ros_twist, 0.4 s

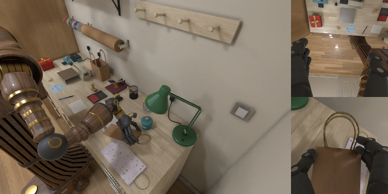R 397 -634 139, 10 -71 -69, -84 -44 33, 89, tips 0 -63 145, 23 43 147, 0 43 147, -23 56 147. L 343 515 764, 0 0 -100, 0 -100 0, 126, tips 0 76 145, 23 -74 147, 0 -74 147, -23 -74 147. Camera 88 -991 879, 54 51 -67, 70 -71 2

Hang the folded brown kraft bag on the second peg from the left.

right_twist: {linear: {x: 0.043, y: 0.163, z: 0.079}, angular: {x: -0.20, y: -0.21, z: 0.61}}
right_gripper: {position: 0.067}
right_thumb: {thumb_x: 0.000, thumb_y: 0.017, thumb_z: -0.004}
right_index: {index_x: 0.000, index_y: -0.012, index_z: -0.002}
right_middle: {middle_x: 0.000, middle_y: -0.014, middle_z: -0.003}
right_ring: {ring_x: 0.000, ring_y: -0.009, ring_z: -0.001}
left_twist: {linear: {x: 0.001, y: 0.000, z: 0.000}, angular: {x: 0.00, y: 0.00, z: 0.00}}
left_gripper: {position: 0.126}
left_thumb: {thumb_x: 0.000, thumb_y: 0.000, thumb_z: 0.000}
left_index: {index_x: 0.000, index_y: 0.000, index_z: 0.000}
left_middle: {middle_x: 0.000, middle_y: 0.000, middle_z: 0.000}
left_ring: {ring_x: 0.000, ring_y: 0.000, ring_z: 0.000}
